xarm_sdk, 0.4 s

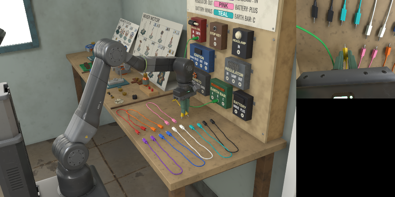R 636 57 851, 0 -1 -100, -98 -22 0, 12. Base. Camera -46 -1096 1541, 36 83 -42, 91 -42 -6
arm.set_servo_cartesian([635.9, 57.0, 850.6, -180.0, -0.5, -77.5])
arm.set_gripper_position(91)
base.move(0.0, 0.0, 0.0)

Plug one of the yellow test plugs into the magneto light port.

arm.set_servo_cartesian([578.3, 105.8, 880.2, -179.9, -9.5, -54.9])
arm.set_gripper_position(2)
base.move(0.2, 0.0, 0.0)
